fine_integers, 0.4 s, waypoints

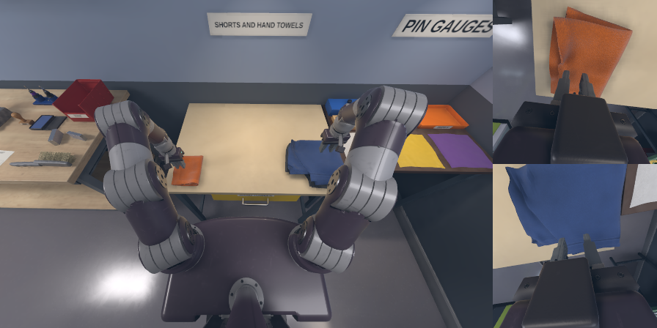R 481 -375 974, 8 -5 -100, 0 -100 5, 33. L 457 341 865, 1 -7 -100, 3 -100 7, 22. Base. Head 0 58. Camera 13 1 1592, 53 0 -85, 0 -100 0
48133,-37539,97430,30847,56,1287,3331,45722,34129,86549,30708,521,127,2211,0,0,0,-14,10109

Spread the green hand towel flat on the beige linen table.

48078,-37585,97420,30865,55,1295,3331,43901,31596,92530,31299,134,134,3411,-5,-10,-2,-5,10110
